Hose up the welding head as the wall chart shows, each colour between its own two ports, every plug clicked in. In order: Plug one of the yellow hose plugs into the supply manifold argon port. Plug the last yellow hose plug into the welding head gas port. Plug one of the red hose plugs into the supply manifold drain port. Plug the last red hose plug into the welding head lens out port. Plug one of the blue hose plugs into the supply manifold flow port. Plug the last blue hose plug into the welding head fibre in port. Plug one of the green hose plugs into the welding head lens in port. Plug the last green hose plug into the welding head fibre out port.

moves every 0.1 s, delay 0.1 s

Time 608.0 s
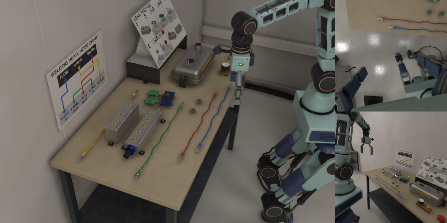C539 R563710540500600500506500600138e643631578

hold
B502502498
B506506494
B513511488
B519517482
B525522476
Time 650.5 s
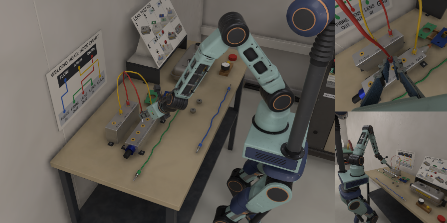C539 R475768577451569553572498569014e555645541

hold
R501505498499500501500
R501512496499500502500
R501513496499500502500
R500510498
R500509500
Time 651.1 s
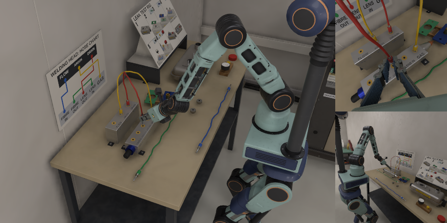C539 R475773576449568552572501569014e552647540

R500511500
R500514500
R500516500
R500519500
R501518500
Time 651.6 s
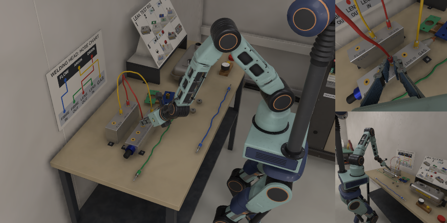C539 R475778576448567553572501569014e547651540

R501518500
hold
hold
hold
hold
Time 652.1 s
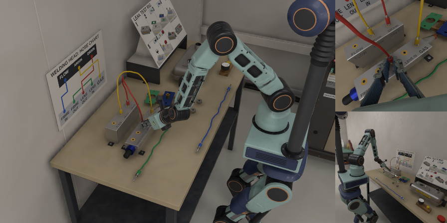C539 R475781576448567553572501569014e546653540

R500503500
R500500500
R500499500
hold
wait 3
R500498500
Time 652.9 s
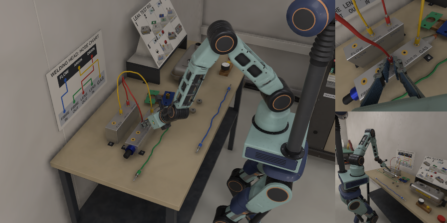C539 R475781576449569552572501569014e546652540

hold
hold
R500498499500500500518
hold
hold
R501501500
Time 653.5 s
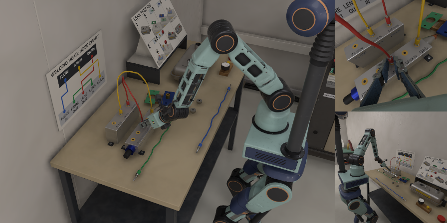C539 R475780576449569552572501569028e547652540

hold
hold
R506494496
R516482490
R527472489501499498500
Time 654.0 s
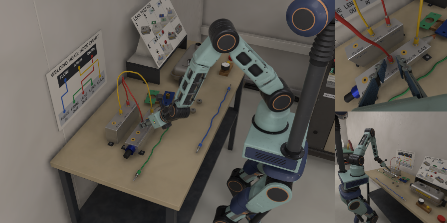C539 R478777574449569552572501569032e551648540

R536469495501498496500
R540470504501496491504
R542471510503493486500
R541473513503490482500
R539476514503489480500
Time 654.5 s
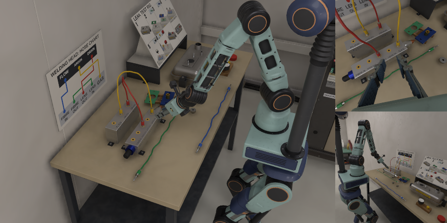C539 R499760576457576549562485577036e577633545

R538477516503488479500
R538478518504487478500
R539480521503486478500
R539483525503485478500
R538487530503484478500
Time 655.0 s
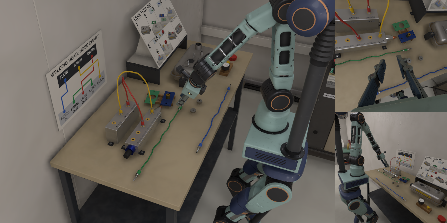C539 R520749587476586546530462587036e601628550

R535493535503484478500
R531500539502484479500
R526507541502484480500
R524512542503484480500
R522516542503484479500
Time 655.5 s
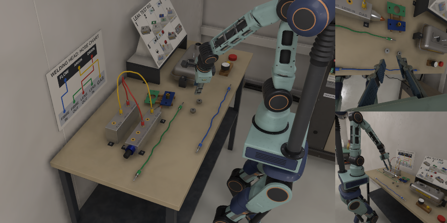C539 R536750607495589545486455588036e601628552

R522519542503484479500
R523520540503484480500
R526521538503483481500
R528521536502483480500
R530521534502483480500
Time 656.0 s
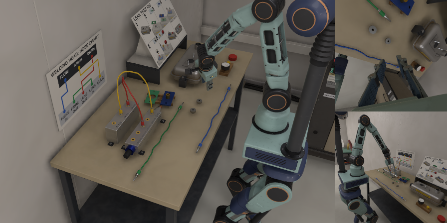C539 R550761629515585550444465575036e582632559

R531521533503483480500
R532522531502484480500e462517512
R533523530502484480500
R533523530502485481500
R535524529502488484500
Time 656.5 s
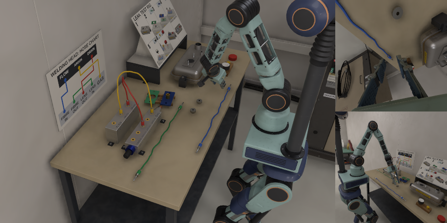C539 R568773646529576559416490553036e562642567

R532525527502491488500
R525527522502495493500
R515524516501498497500
R506513508
hold
